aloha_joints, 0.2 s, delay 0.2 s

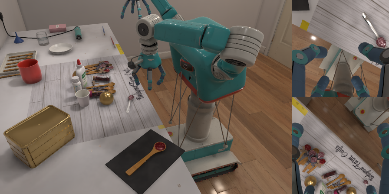R joints 155 68 -91 101 141 -103 -21, 354 -175 267, 0 1 -100, 0 100 1, 126, tips 0 -73 123, 72 0 123, 0 72 123, -72 0 123. L joints 149 79 -111 110 -53 89 36, 427 265 142, -1 0 -100, 96 -27 -1, 63, tips 0 43 124, 34 0 124, 0 -34 124, -34 0 124. Torso joints 167. Camera 656 960 599, -24 -78 -58, -95 30 0
[2.596, 1.375, -1.938, 1.921, -0.920, 1.545, 0.634, 0.50, 0.000, 0.043, 0.124, 0.034, 0.000, 0.124, 0.000, -0.034, 0.124, -0.034, 0.000, 0.124, 2.700, 1.184, -1.585, 1.767, 2.456, -1.806, -0.368, 1.00, 0.000, -0.073, 0.123, 0.072, 0.000, 0.123, 0.000, 0.072, 0.123, -0.072, 0.000, 0.123, 0.167]

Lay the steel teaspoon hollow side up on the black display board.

[2.526, 1.222, -2.028, 1.840, -0.939, 1.376, 1.178, 0.28, 0.000, 0.023, 0.123, 0.022, 0.000, 0.123, 0.000, -0.022, 0.123, -0.022, 0.000, 0.123, 2.702, 1.200, -1.585, 1.775, 2.457, -1.817, -0.373, 1.00, 0.000, -0.073, 0.123, 0.072, 0.000, 0.123, 0.000, 0.072, 0.123, -0.072, 0.000, 0.123, 0.167]
